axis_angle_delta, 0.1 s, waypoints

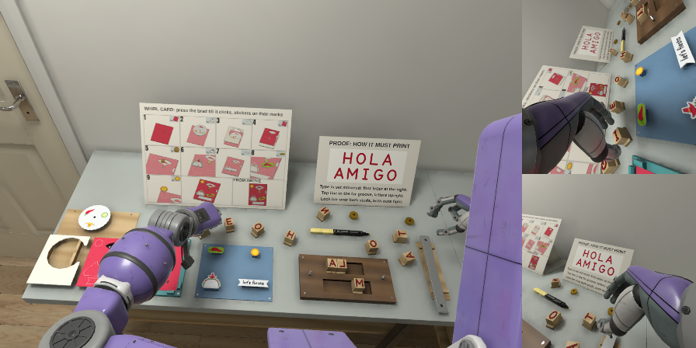R 544 -211 130, 6 49 -87, 98 14 14, 36, tips 15 21 125, 24 72 125, 6 72 125, -10 41 66. L 523 403 67, 34 28 -90, -64 76 0, 37, tips 15 -21 124, 24 -73 125, 7 -73 125, -10 -40 66. Base. Camera -17 260 894, 67 -1 -74, 4 -100 5

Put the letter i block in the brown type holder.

right position: 0.0 0.0 0.0; rotation: -0.29 0.00 0.96 0.6; gripper: 3.6; thumb: 0.0 -0.1 0.0; middle: 0.0 0.0 0.0; ring: 0.0 0.0 0.0
left position: 1.0 -0.5 -1.5; rotation: -0.70 0.61 -0.37 0.3; gripper: 3.7; thumb: -0.1 0.0 0.0; index: 0.0 -0.1 0.1; middle: 0.0 0.1 0.0; ring: 0.0 0.0 0.0
base: 0.0 0.1 0.0
